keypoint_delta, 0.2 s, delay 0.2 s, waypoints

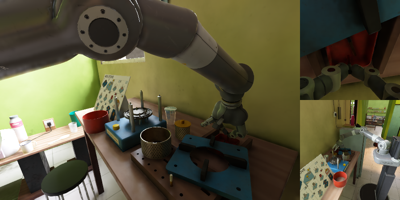R 317 322 518, 24 90 37, -55 -19 81, 0, tips 0 -13 175, 30 106 172, 0 10 177, -30 97 176. Base. Camera 400, -2 28 96, 100 7 0

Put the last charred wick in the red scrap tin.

R502505502502501498497499505t500498500i500501499m500501500r500500500 B500500500
